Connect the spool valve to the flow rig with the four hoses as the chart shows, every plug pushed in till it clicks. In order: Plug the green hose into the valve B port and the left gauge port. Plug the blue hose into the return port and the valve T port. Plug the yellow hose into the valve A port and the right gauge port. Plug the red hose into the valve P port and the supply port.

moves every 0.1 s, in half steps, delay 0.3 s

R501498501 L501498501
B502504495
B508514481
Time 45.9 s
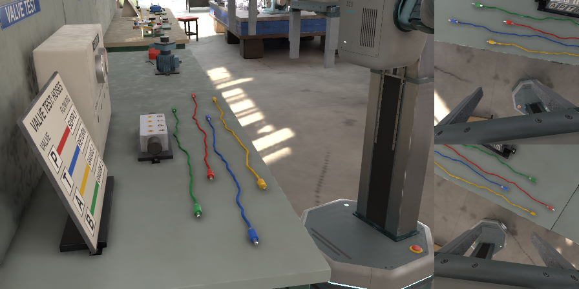C522 R519559654500600500455500589128e510504737 L555561533500600500455500589128e634505501

B516526463
B523537448
B527544439
B529547436
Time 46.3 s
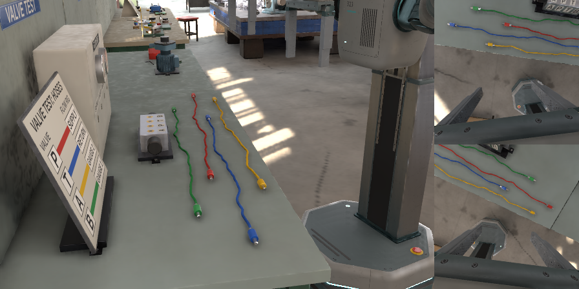C522 R519558655500600500459500591128e512504737 L550560533500600500459500591128e630505499

B527544439
B523537448
B516527461
B509514479
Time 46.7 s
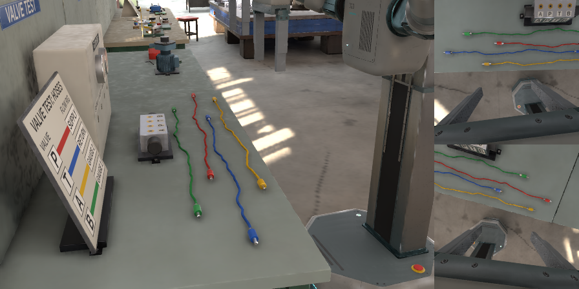C522 R516559655500600500478500597128e527504739 L523561529500600500478500598128e591505481

hold
hold
hold
hold
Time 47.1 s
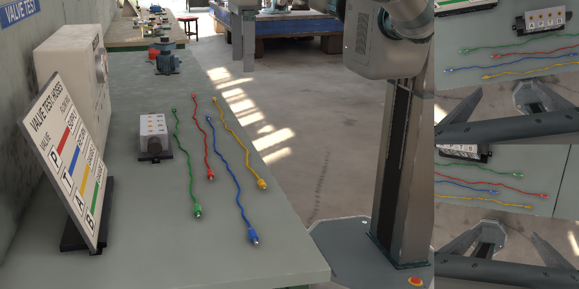C522 R515559657500600500485500599128e533504740 L512561531500600500485500599128e577505477

hold
R493506496503506503460 L495508490499494501460
R486514498503512506460 L494512486495488506460
R473528497507520510460 L487524476490480507460
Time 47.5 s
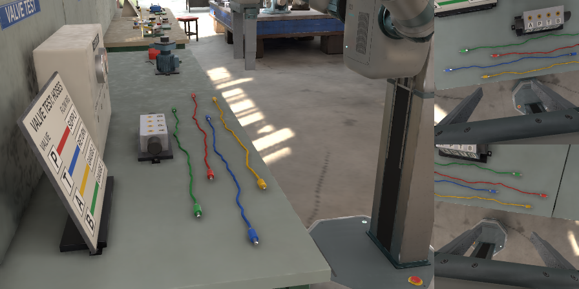C522 R516559658500600500485500599128e533504740 L513561531500600500485500599128e578505477

R460538495509528514460 L479536464485472510460
R447548492513536518460 L472548454483464512460
R440554490515540519460 L467554447481460515476
R439556489515542519480 L467554444479458516500
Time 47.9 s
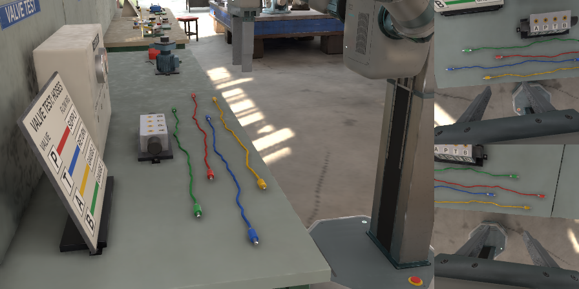C522 R512562657496600504494496600073e531504737 L511564528497600496476503597052e578506477

R440558490513542521500e467506444 L467554444479458516500
R439556492515542522500 L469554446479458516500
R439556492515542522500 L469554446479456516500
R439556492515542522500 L470552444479456516500e479512511
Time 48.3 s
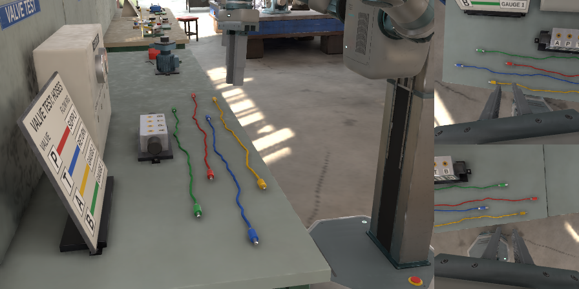C522 R503570655489599512514490598028e527505732 L506572520493599485457510590028e577508476

R440556493515542522500 L470554444479456516500
R440558493515542522500 L470552444479458516500
R442556492515542522500 L469552446479458516500
R442556492515542522500 L470552444479458516500
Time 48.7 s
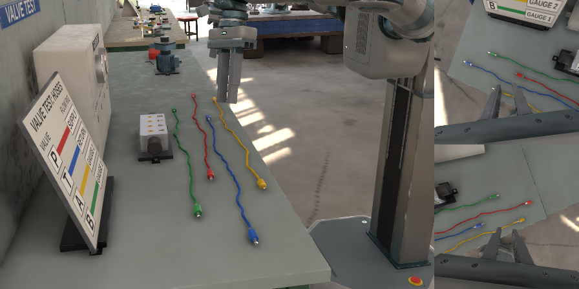C522 R493579654482596524538485591028e522506722 L501581511490596472436515575028e575511477

R442556492515542522500 L472554446479458516500
R443556493515542522500 L472552446479458516500
R443556493515542522500 L472552446479458516500
R445554495515542519500 L472552446479458516500
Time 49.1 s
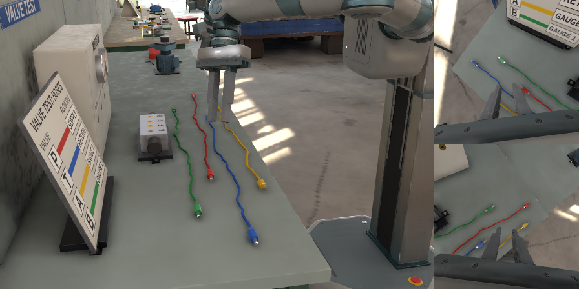C522 R484589652478591536560483578028e517510711 L496590502490591459419516556028e571514479

R445554492515542522500 L473552447479458516500
R445556492515542522500 L473552447479456516500
R445554492515542522500 L474552448479456516500
R446554493515542522500 L476552447478456515500
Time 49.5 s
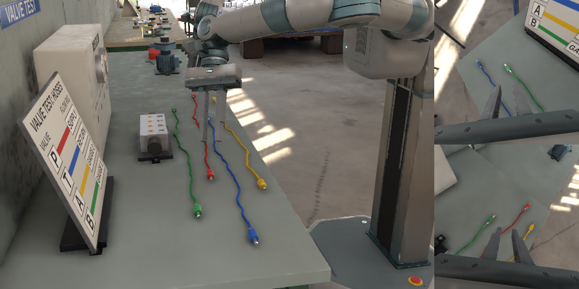C522 R473599650480584550581485557028e511518695 L490600492495584446406514531028e563520484

R447554492513540521500 L474550448478458515500
R449552493515538519500 L476548453479460516500
R453548491513536518500 L479544455481464515500
R464538494510530515500 L483536465485470510500
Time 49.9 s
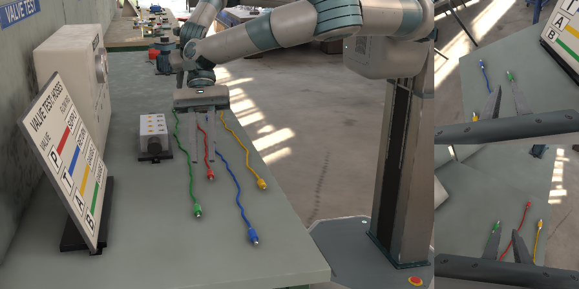C522 R464608649484577562593492535028e509527681 L486609483503577437400508505028e556527490

R474528495507522513500 L488526475489478509500
L494512486
hold
hold
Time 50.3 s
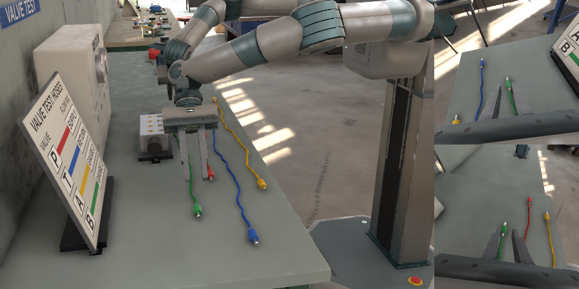C522 R457615647489572569598498517028e509536668 L482616477511572431401502487028e550534495

R500498503 L503496500499500501500
hold
L501498501
R502502504 L501500501
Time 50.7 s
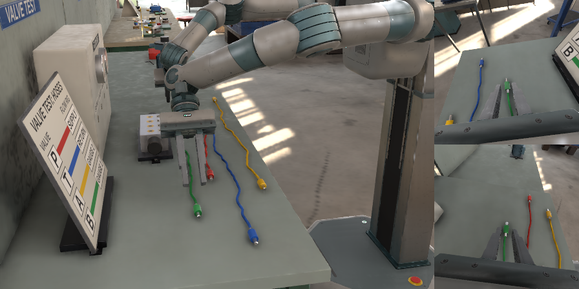C522 R456616647490571570599499515028e509538666 L482616476511571430401500484028e549535496

R502510510 L503510497
R501524520 L504522490
R499542530501502501500 L506538479
R498554537 L506550473500502500500
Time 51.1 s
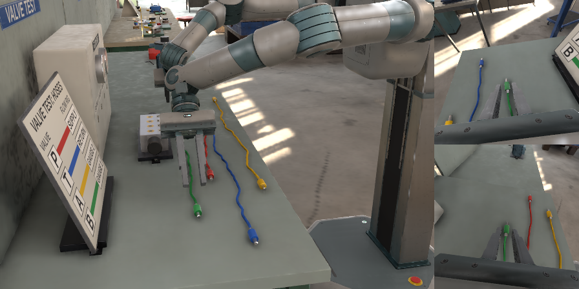C522 R456617647489571570599499515028e509538666 L482617475511571430401500484028e549535496

R498552534 L506550473
R498542528 L505542477
R501532523 L505530483
R501524520 L504520487
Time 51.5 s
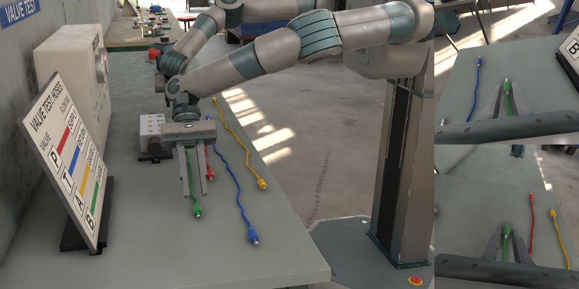C522 R455623651490570570599500515028e509541667 L483623472511571430401500485028e550538496

L504512493
hold
hold
hold
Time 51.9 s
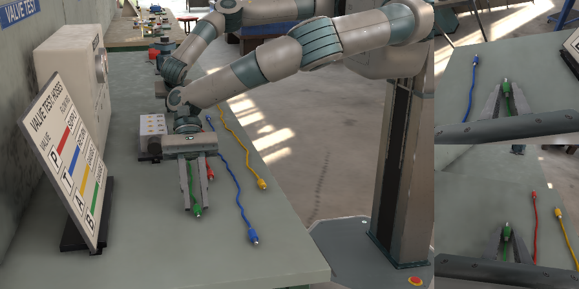C522 R455629655490570570599500515028e509545670 L483629469510571430401500485028e550542495

R502502504500500500472 L501498501499500499472
hold
hold
L501498501500500500500
hold
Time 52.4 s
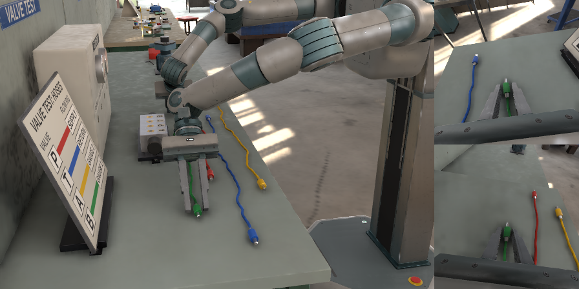C522 R455629655490570570599500515028e509545670 L483629469510571430401500485028e550542495

hold
hold
R501494501499496499500 L500482508503498503500
R501484499499490499500 L498464517509496505500
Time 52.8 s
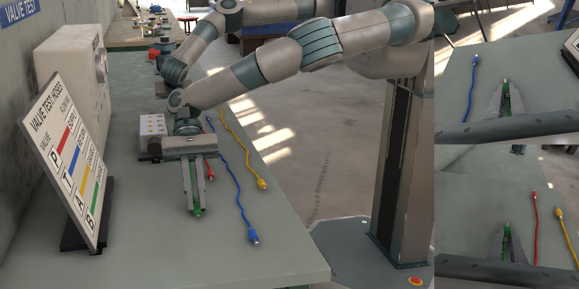C522 R455629655490570570599500515014e509545670 L483629469510571430401500485014e550543495

R500466494500482500500 L495432531514492511500
R498448490499476501500 L494406544520490514500
R497434486499470501500 L492386553526486516500e518432484
R495426485500466500500 L489380561529486519500e515432487
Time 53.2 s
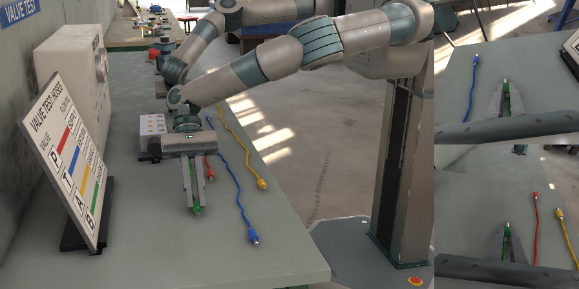C522 R455627655487570570598500519014e509543671 L482625471510573433401498484014e551540494

R494420483500464500500 L484382573532484519500e515436492
R494418480500462500500 L480386583533484520500
R494416480500462500500 L476394593535482522500
R494418480500460500500 L473402604535482522500
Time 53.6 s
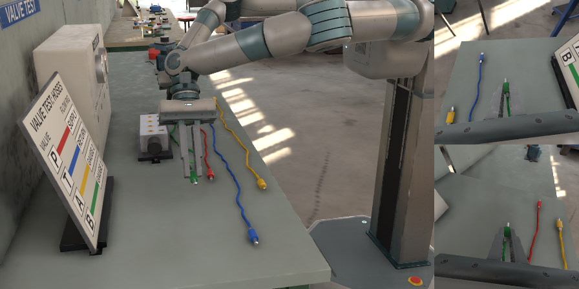C522 R454616652474570566593500536015e509533676 L480607479507583445403491476014e555528490

R491420480500460500500 L468410616536482523500
R488422481500460500500e512434528 L464418623536482523500
R488424481500460500500 L461426628537482524500
R485426481500460500500 L461434631537482524500
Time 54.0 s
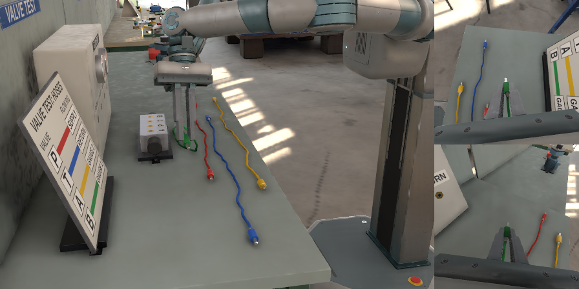C522 R452603648460570559583500556015e510522681 L476592495501593462408486464014e556521491

R484428482500460500500 L460444636537482524500
R482430481500460500500 L460456638537482524500
R480432481500460500500 L459470643537482524500e479502525
R480436481500460500500 L457484644537480524500
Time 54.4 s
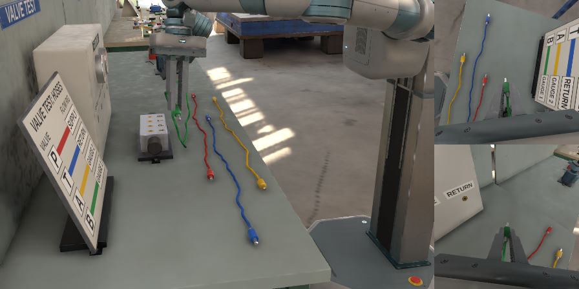C522 R450592645448570549569500573015e512512687 L469581515491598481414482452014e554518493

R480444478500460500500 L456496646537482524500
R479452475500460500500 L456504648539482526500
R479466469500458500500 L456510648539482526500
R478478465499458501500 L456510648539482526500
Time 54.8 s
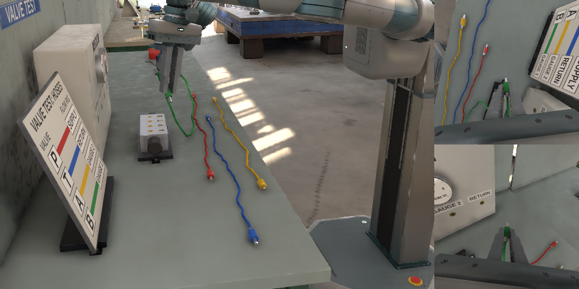C522 R446582642439570536551500586015e515505693 L462578537479598499422482439015e551518497

R476494461499458501500 L455510650537482524500
R476506458499460501500 L456508648537482524500
R477520454500460500500 L457514641537482524500e470542535
R477530448500460500500 L460522633537482524500e474548530
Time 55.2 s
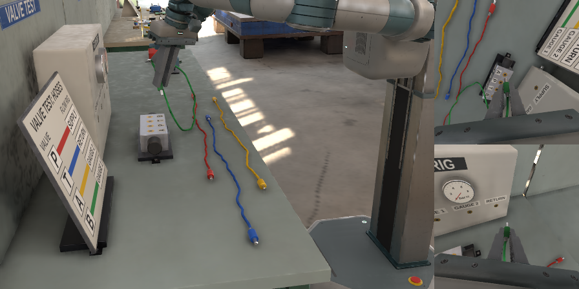C522 R443578637433570524533500594015e516503697 L455579558467593514430485430015e548522499

R479536447500460500500 L464540614535484524500e477554528
R477538448499460501500 L467556596532484522500e482570522
R479536453499464501500e493530504 L472574570527486520500e489580514
R482532458499468501500e492530500 L479584549523488516500
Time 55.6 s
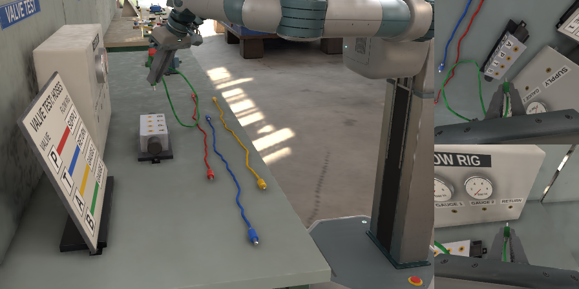C522 R438582628429570506509500600015e515506700 L447583582451583528441493420015e543530505

R488524466500474500500e493524499 L487578529519492512500
R492518473500480500500 L492564514513494510500
L496540507
hold
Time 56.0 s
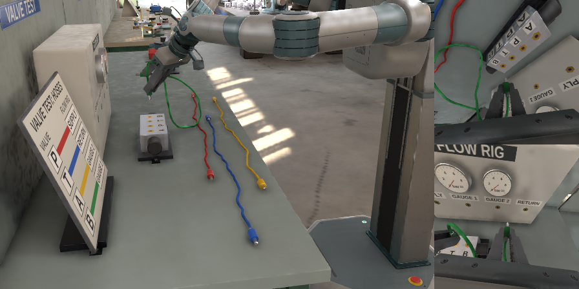C522 R435588621429570493490500600015e514511700 L443596592442573535447498415015e542542507

L501506501501500501500
R503498500
L503498500
hold
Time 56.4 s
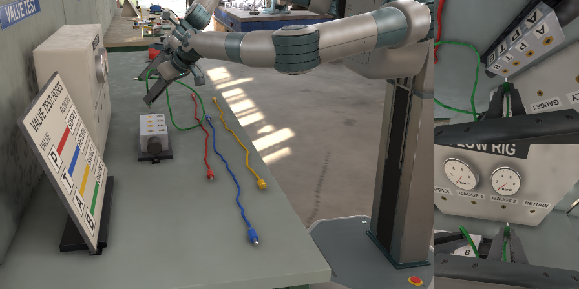C522 R434589619430570489485500599015e514512700 L442601592439571537448500415015e542547507

hold
hold
R504496501 L504496501
R506496503
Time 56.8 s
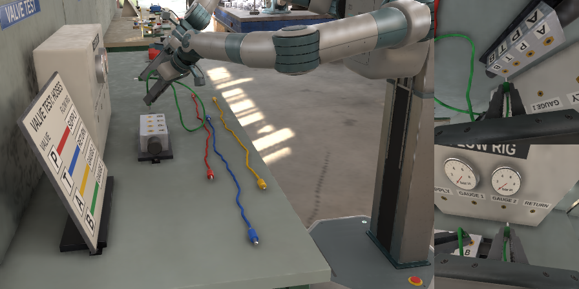C522 R434589619430570489485500599015e514512700 L442601592440571537448500415015e542547506

L504496501
R503496503 L503496503
hold
hold
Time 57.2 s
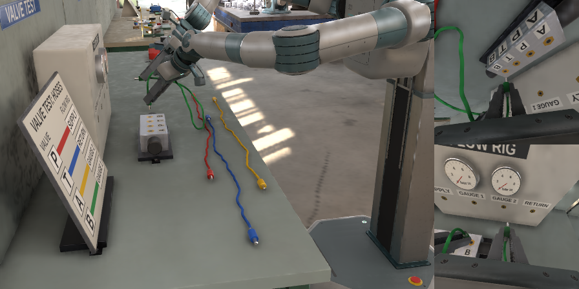C522 R435589619430570489485500599015e514512701 L442601592440571537448500415015e542547506

hold
L501508499
L501518499
L501528499
L501530499
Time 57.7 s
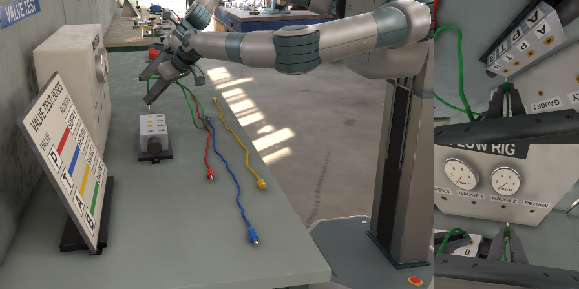C522 R435589620430570489485500599015e514512701 L442601593440571537448500415015e542547507

L501526499
L503522500
L503520500
L504520501
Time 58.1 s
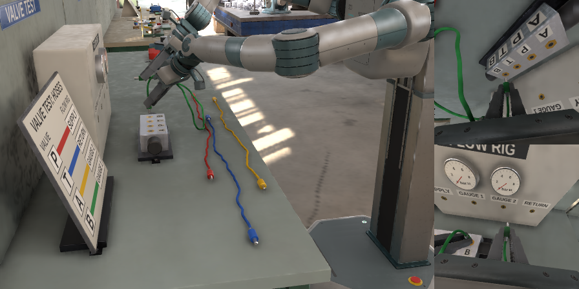C522 R435589620430570489485500599015e514512701 L442604592440571537448500415015e542549507

L503524500
L503534503498500496500
L501540501497500494500
L500544503496500493500
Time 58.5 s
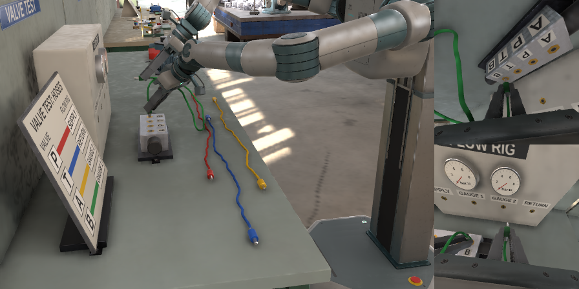C522 R435589620429570489485500599015e514512701 L442607592439570537448500415015e543551507

L500554503494500492500
L500562503495500490500
L500558503495500490500
L500554503
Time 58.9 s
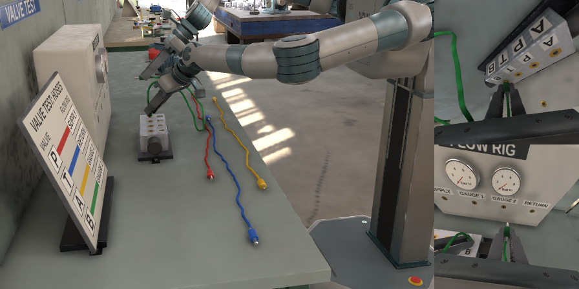C522 R435588619429570489485500599015e514512700 L442611592440571537448500415015e542553508

L501538501496500493500e493506513
L501518501498500496500e497494503
L503504500500500497500e499492499
L504492501500500500500
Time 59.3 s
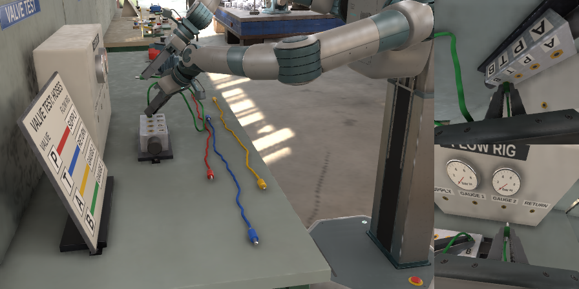C522 R436588619429570489485500599015e513512700 L442611592439570537448500415015e542554508

L503490503
L503490503
hold
L503490503501500501500
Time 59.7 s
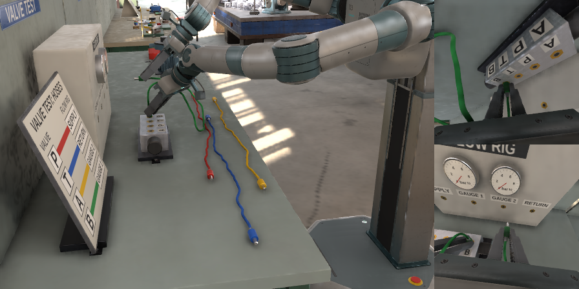C522 R434589620430570490485500599015e514513701 L442611592439570537448500415015e543553507

hold
hold
L503494503501500501513
L503496503
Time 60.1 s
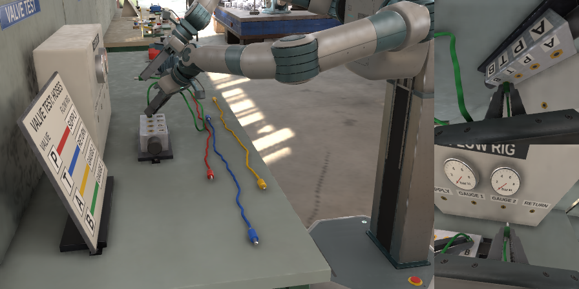C522 R434589620430570489485500599015e514512701 L442611592440571537448500415015e543552507

L504500501500500500500
R501500499 L504504498
R501500490 L511492494
R501500479 L521478487
R502498466 L536458476497502497500
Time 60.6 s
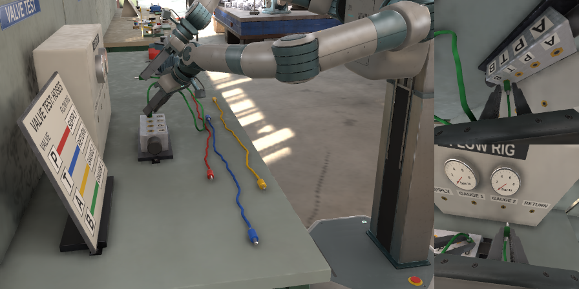C522 R435589620429570489485500599015e514512701 L442610593439570537448500415028e543552507

R501498452 L547440465493504496500
R501498435 L555422447486508492500
R499500422 L560410433478512485500
R499500411 L563412419471514481500
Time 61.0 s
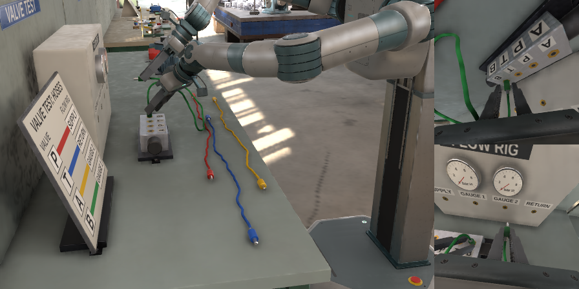C522 R434589616430570489485500599015e513513697 L445606590440571537448500415028e545549503

R497500407 L564422406467518477500e525406471
R496502408 L566448392463518476500
R492506413 L566472378463520476500
R485512423 L567494368462520473500
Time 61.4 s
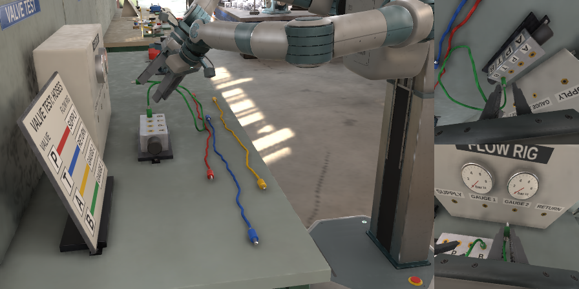C522 R434589606430570490485500599015e512514688 L453595581446577532444495418028e548539497

R478520433 L567508359462520473500
R467528447 L567514357462518473500
R461532460 L567516357461518474500
R458536474 L567516357461518474500e529482472
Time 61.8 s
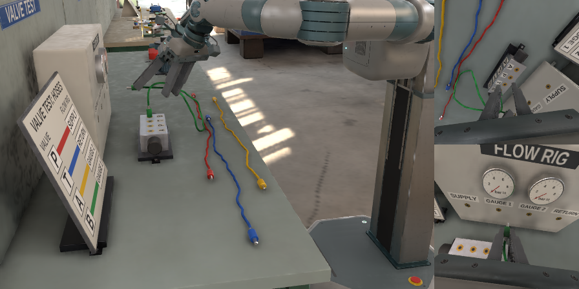C522 R432591590430570490485500599015e511518671 L464589560461590519433486427028e555528490

R460534484 L567518357463520476500e532480472
R467530491 L565516355463520476500
R474524495 L567516354463518476500
L565514355461518474500
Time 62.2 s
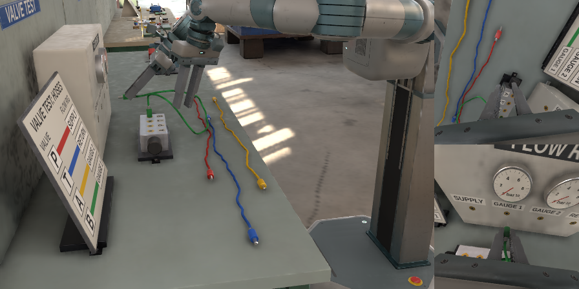C522 R426596583430571490485500599015e511525663 L474592537475597503424482438028e561525484

R494504500 L565512355461518474500
R500500503 L565510355461518474500
L565510355463518476500
L564512357461518477500e529498478
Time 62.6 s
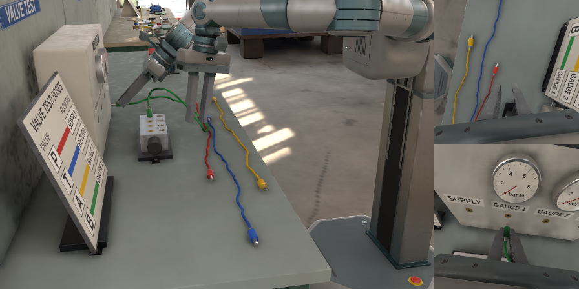C522 R421600582430570490485500599015e511528660 L484595514487598486415482450028e567523480

L564512357461520477500
L563520361461520477500
L560528364463518476500
L557542372461518474500
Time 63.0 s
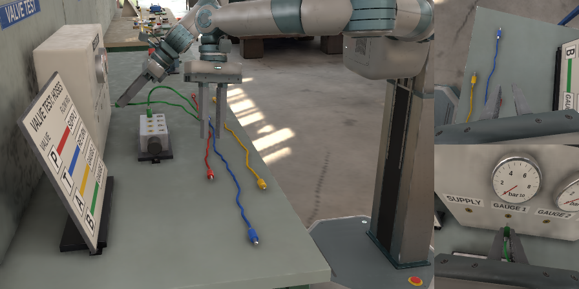C522 R421600582430570489485500599015e511528660 L495597490497594466409484463028e573523475

L553554380461518474500
L546564393464518477500
L543568405467516480500e496532499
L535562425471514484500
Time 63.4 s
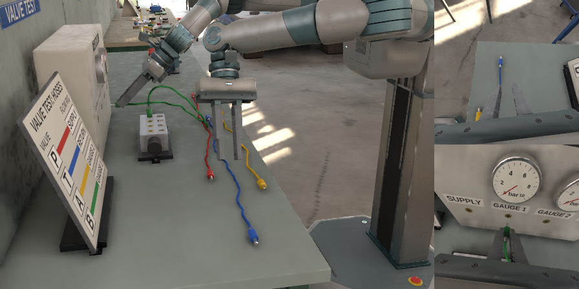C522 R421600582429570489485500599015e511528660 L503601471504587450404489474028e577524472

L527548445478512488500
L516528468
L508514486493504496500
L504502496
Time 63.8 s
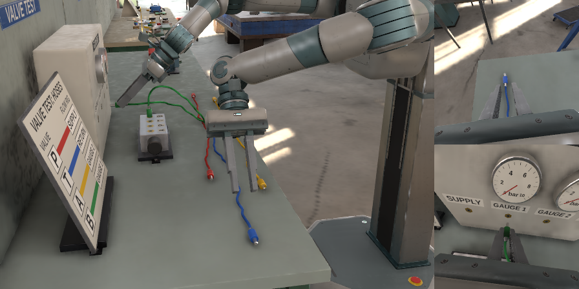C522 R421600582430570490485500599015e511528660 L510613454509574433401498485028e578530471

hold
hold
hold
hold
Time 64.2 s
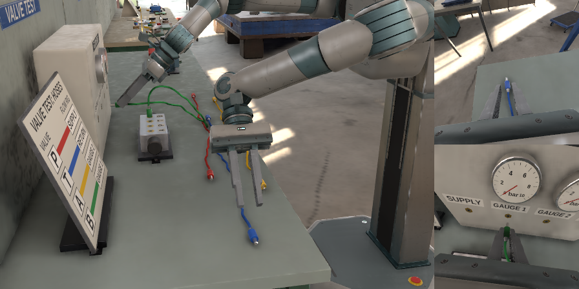C522 R421600582430570489485500599015e511528660 L511616450509571430401500488028e578531471

R492498500
R483500498
R474500498
R472500498
R474496498
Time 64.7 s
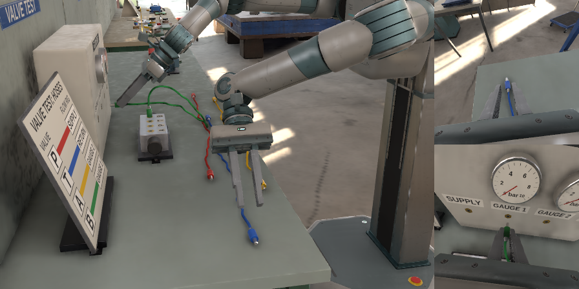C522 R421600582430570490485500599015e511528660 L512616450509571430401500488028e578531471

R477496498
R482496499
R480498501
R476498499
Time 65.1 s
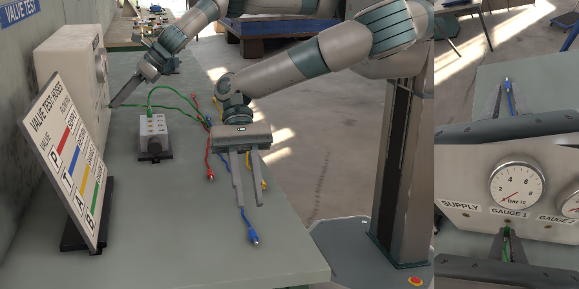C522 R416601581430570489485500599015e512531656 L511616450509571430401500488028e578531471

R469498498499500504500
R456498497499500507500
R453500497499500510500
R455500498
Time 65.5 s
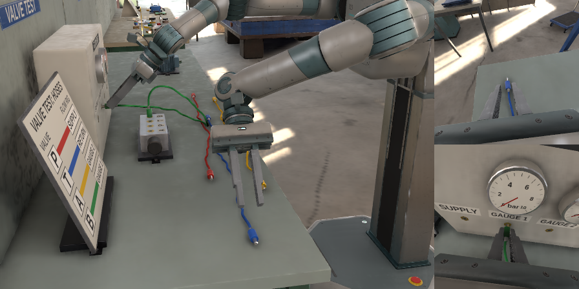C522 R413601580430571490485500599015e512534652 L512616451509571430401500488028e578531471

R463500498 L496502502
R479498502499498507500
R492498503499500504500
R504496504499500501500
